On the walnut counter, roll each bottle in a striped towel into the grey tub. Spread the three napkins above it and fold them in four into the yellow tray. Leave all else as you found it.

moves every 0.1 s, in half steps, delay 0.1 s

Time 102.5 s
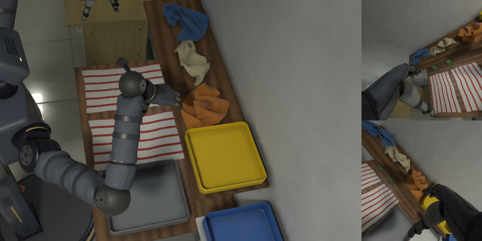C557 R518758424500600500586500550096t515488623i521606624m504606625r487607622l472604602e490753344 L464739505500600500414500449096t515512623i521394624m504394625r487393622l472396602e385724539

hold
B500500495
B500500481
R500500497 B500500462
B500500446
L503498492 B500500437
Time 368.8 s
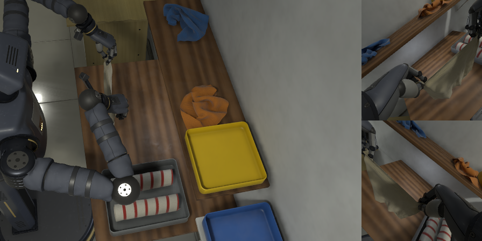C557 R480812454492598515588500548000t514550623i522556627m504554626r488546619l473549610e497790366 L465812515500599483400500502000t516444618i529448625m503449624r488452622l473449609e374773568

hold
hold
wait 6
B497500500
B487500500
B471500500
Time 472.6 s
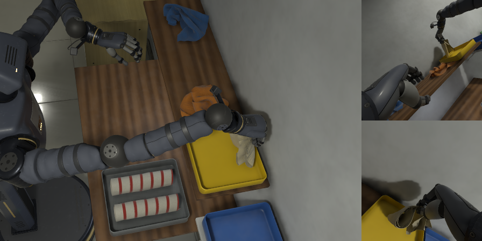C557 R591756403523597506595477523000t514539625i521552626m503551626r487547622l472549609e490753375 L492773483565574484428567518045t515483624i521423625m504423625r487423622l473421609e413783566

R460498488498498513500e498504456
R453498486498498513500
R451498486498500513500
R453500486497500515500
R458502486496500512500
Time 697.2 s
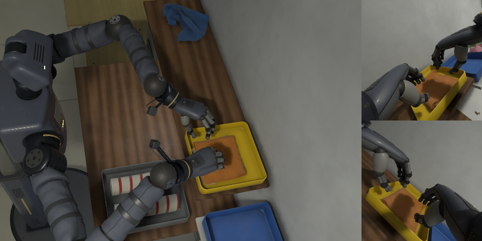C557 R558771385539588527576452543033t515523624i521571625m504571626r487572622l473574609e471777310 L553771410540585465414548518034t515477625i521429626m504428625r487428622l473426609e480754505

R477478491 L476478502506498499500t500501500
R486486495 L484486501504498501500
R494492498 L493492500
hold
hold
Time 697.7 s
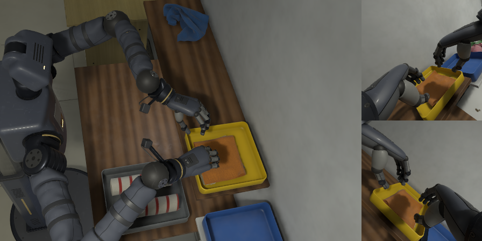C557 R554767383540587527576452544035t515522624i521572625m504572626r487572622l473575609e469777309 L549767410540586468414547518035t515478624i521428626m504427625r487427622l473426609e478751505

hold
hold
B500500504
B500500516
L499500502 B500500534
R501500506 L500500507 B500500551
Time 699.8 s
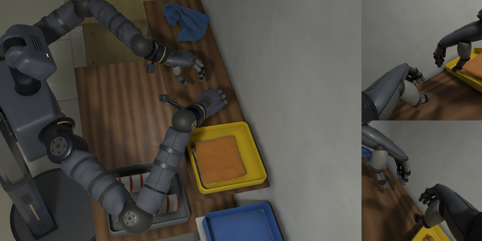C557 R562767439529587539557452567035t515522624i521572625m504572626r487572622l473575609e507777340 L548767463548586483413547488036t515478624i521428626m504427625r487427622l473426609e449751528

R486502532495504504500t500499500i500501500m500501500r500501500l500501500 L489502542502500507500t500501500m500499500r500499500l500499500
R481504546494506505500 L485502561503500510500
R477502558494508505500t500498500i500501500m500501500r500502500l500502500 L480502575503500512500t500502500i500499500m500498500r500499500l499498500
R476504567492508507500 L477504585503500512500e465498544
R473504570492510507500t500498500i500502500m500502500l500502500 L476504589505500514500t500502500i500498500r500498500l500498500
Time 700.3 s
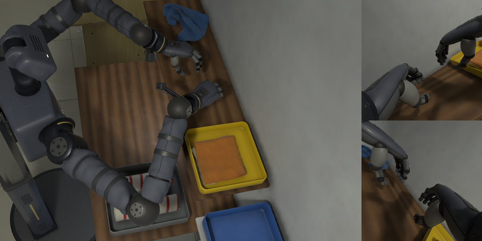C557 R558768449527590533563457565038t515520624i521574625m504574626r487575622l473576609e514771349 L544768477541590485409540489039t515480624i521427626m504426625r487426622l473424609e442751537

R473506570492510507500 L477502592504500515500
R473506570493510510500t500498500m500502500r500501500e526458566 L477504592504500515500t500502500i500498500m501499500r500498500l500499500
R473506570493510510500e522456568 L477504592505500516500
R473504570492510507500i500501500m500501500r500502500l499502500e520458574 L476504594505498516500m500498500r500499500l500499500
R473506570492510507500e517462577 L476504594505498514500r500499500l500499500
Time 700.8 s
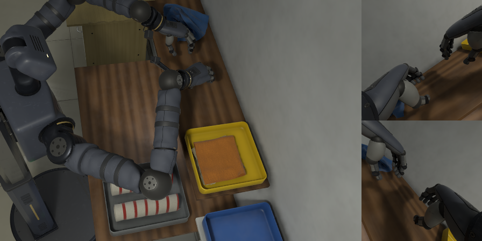C557 R551770468522594525571467562043t515518624i521575625m504576626r487576622l473578609e520760367 L537769502528595489404527490043t515482624i521424626m504425625r487424622l473422609e434753547

R473506570491510508500t500498500i500502500m500501500l500502500e513464580 L477504592505500514500t500502500i500498500m500498500r500498500l500498500
R473504570491510508500e509466582 L477504592504500515500
R473504570492510507500i500502500m500502499r500502500l500501500e504468582 L478504591505500516500m500499500l500498500
R473506570492510507500e498470583 L478506591507500515500m500499500
R473506570492510507500t501498500m500502500l500501500e495474584 L477504592505500514500t501502500i500499500m500499500r500499500l500499500
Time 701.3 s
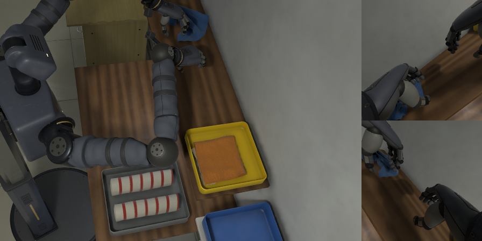C557 R543772486517597515579477557047t514516624i521578625m504578625r487578622l473580609e522751389 L531771526515599494402515490047t514484624i521422626m504422626r487422622l473419610e428756553

R473504570493510510500l500501500e491476586 L477504592504500515500m500499500
R473506570493510510500t500498500i500502500r501501500l500502500 L477504592504498515500t500502500i500498500m500498500r500498500l500499500
R475506564492508507500l500501500 L479506586505498514500m500499500
R477506558494508505500m500501500r500502500l500501500 L481504576506500512500m500499500l500499500
R483504547496506505500r500501500 L485502561504500511500
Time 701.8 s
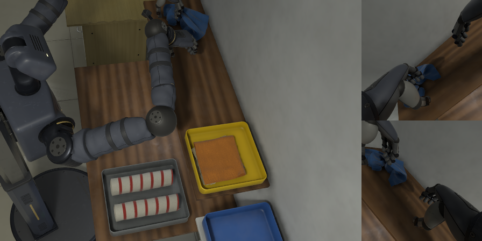C557 R536773504510599507585487551050t515514624i521580625m504579625r488580622l473582609e519747410 L524773551502600497401502490051t515486624i521420626m504420626r487420622l473418610e426757555

R487502535496506505500 L488502546504500508500
R491500523 L492502531504500505500
R494500515499502502500 L494500518502500504500
L497500508
hold
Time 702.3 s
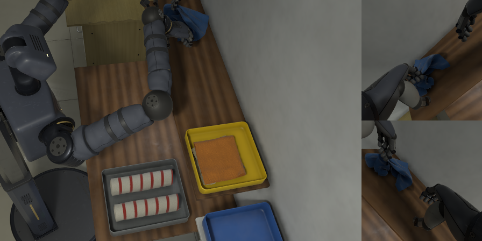C557 R533774511507600504587491548051t515514624i521580625m504580625r488581622l473583609e517746418 L521773561496600499401496490051t515486624i521420626m504420626r487420622l473418610e427757554

L500500500
hold
hold
R499500494 L500500497503498500500
R498498486 L502502494506496502500
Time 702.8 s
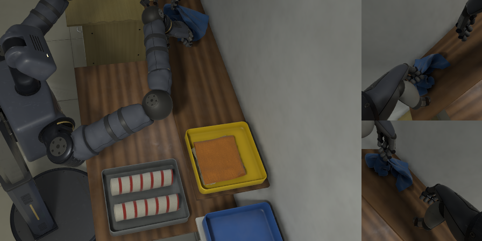C557 R533774511508600504587491548051t515514624i521580625m504580625r488581622l473583609e517746418 L521773561496600500401496490051t515486624i521420626m504420626r487420622l473418610e427757554

R499496472 L504506488513492502500
R501496458e506494462 L504508481519490504500e499482492
R501496448e507494450 L505510476525488506500
R498494442 L507512473527486507500
R500494440 L507514473530484507500
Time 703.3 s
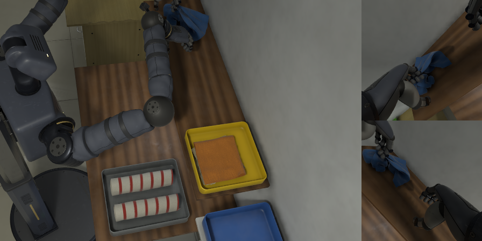C557 R533773503508600505587491548051t515514624i521580625m504580625r488581622l473583609e518745410 L522775558493599513402495482051t515486624i521420626m504420626r487420622l473418610e427754552

R501496441 L506514475530484507500
R500496443 L508514476530486507500
R497494443 L507516478527486507500
R498494449 L504518481525486506500
R499496457 L505518486519488504500
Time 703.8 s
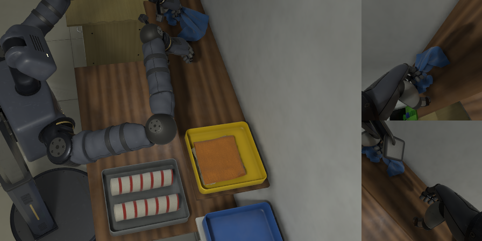C557 R533772486508600505587491548051t515514624i521580625m504580625r488581622l473583609e520747393 L524779552482591538406496466051t515486624i521420626m504420626r487420622l473418610e433749545

R500498473 L502520497512494504500
R500498487 L501522508508496503500
L499524514
L499524514
L499524514
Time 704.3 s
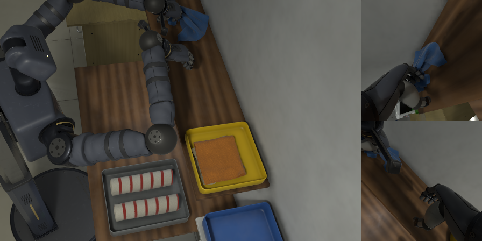C557 R533771481508600504587491548051t515514624i521580625m504580625r488581622l473583609e521748390 L524785553478586545408497461051t515486624i521420626m504420626r487420622l473418610e435751544

L499522514e494504508
L500520513
L499516512
L498514509
L498508506
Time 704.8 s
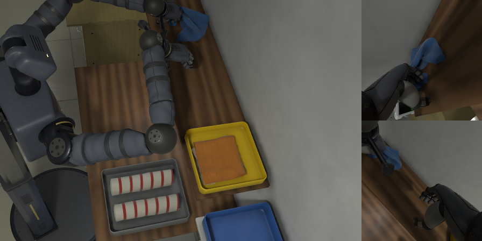C557 R533771481508600504587491548051t515514624i521580625m504580625r488581622l473583609e521748390 L524790556478587545408497461051t515486624i521420626m504420626r487420622l473418610e434753546

hold
L500500500
hold
hold
hold
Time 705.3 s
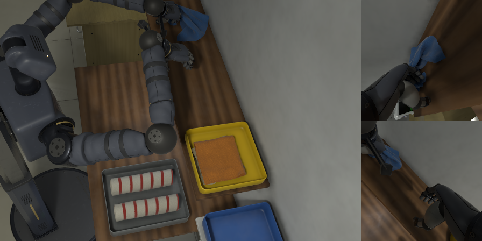C557 R533771481508600504587491548051t515514624i521580625m504580625r488581622l473583609e521748390 L524791556478587545408497461051t515486624i521420626m504420626r487420622l473418610e434753546

L500502500
L500508500
L501512498
L500514500
L500516500
Li501499500
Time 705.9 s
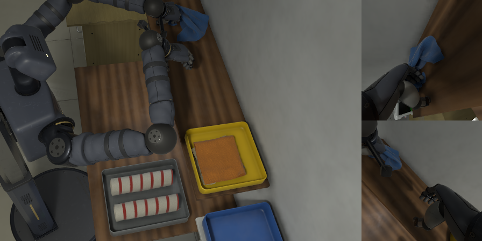C557 R533771481508600504587491548051t515514624i521580625m504580625r488581622l473583609e521748390 L524792556479586546408498461051t515486624i520420626m504420626r487420622l473418610e434754547

hold
L500512503
L499512502i502499500
L496514502i503499500
L493514500
L490514500m500500499
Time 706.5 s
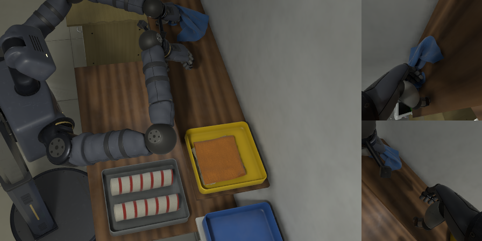C557 R533771481508600504587491548051t515514624i521580625m504580625r488581622l473583609e521748390 L524792556480586546408499461052t515486624i520419625m504420626r487420622l473418610e434753547

L487514500
L484512501i503504500
L482512501498500503500i503507501m500500501
L478512503492500501500i503509501
R499500502 L476512505483500500500i502511501
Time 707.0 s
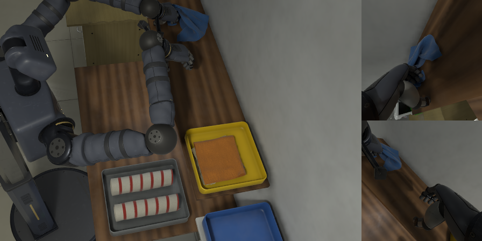C557 R533771481507600504587491548051t515514624i521580625m504580625r488581622l473583609e521748390 L521792555481587546408500461056t515486624i521413625m504419625r487420622l473418610e430753550

L474512508478500499500i502512500m500501500
L474514508478500499500i501512500
L476516509480500497500i501512499
L476516509480500497500i501511499
L476516509478500499500i500511499
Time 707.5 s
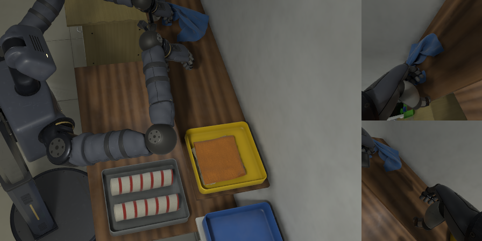C557 R533771481508600504587491548051t515514624i521580625m504580625r488581622l473583609e521748390 L516792556487594531407500462052t515486624i522419625m504420626r487420622l473418610e422756557

L477516511478500499500
L479516512481500499500
L479518512483500500500
L481518509487500500500i500504500
L484518508489500502500
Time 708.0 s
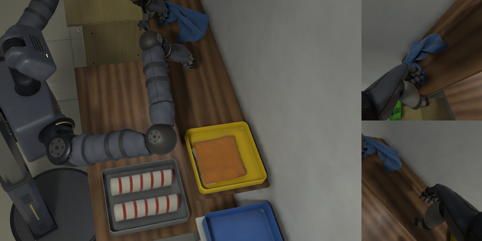C557 R533771481508600504587491548051t515514624i521580625m504580625r488581622l473583609e521748390 L511792557493598516407499463050t515486624i522424625m504420626r487420622l473418610e415759561

R500500503 L490518507i499502501
hold
L496518505498498506500i499501501
Li499500500
L497518508
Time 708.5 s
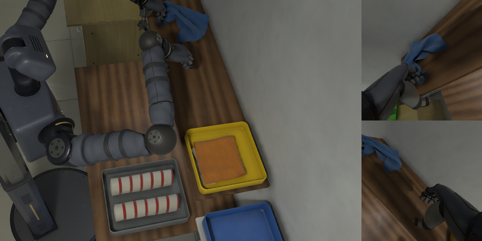C557 R533771480508600505587491548051t515514624i521580625m504580625r488581622l473583609e521748390 L510792557494599513407499463050t515486624i521423626m504420626r487420622l473418610e413760562

R501500508 L497516508i500499500
R502500511 L497510508
R501502516 L496502509i500498501
R502502521 L496492509
R501502528e495488524 L496482509499500502500i499498500
